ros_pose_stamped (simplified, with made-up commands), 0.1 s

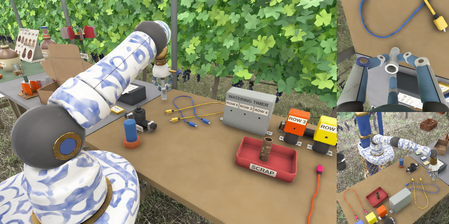R 696 239 76, 22 9 -97, -92 36 -18, 20, tips 0 -18 146, 17 10 146, -15 9 146. Base. Camera -49 -339 462, 70 52 -48, 59 -81 -2
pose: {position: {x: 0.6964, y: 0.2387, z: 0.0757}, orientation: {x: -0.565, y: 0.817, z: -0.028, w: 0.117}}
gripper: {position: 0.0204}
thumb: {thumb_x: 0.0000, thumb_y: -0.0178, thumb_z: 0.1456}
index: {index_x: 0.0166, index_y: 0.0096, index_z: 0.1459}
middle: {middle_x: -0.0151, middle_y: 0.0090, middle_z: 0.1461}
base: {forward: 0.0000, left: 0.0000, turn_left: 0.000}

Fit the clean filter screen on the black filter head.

pose: {position: {x: 0.6943, y: 0.2372, z: 0.1024}, orientation: {x: -0.565, y: 0.817, z: -0.029, w: 0.116}}
gripper: {position: 0.0057}
thumb: {thumb_x: 0.0000, thumb_y: -0.0042, thumb_z: 0.1392}
index: {index_x: -0.0014, index_y: 0.0002, index_z: 0.1362}
middle: {middle_x: 0.0024, middle_y: -0.0014, middle_z: 0.1353}
base: {forward: -0.0001, left: 0.0001, turn_left: 0.000}
